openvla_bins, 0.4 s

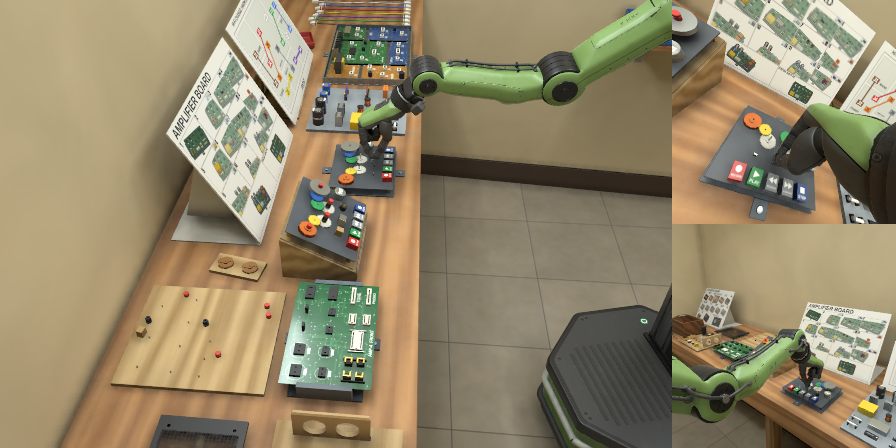R 88 -163 1496, 1 80 60, -97 -14 21, 0, tips 15 41 123, 17 53 124, 7 45 63, -10 42 56. Base. Camera 894, -2 -77 -64

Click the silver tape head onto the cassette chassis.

128 130 130 128 128 128 0 128 128 128 128 128 128 128 128 128 128 128 128 128 128 128
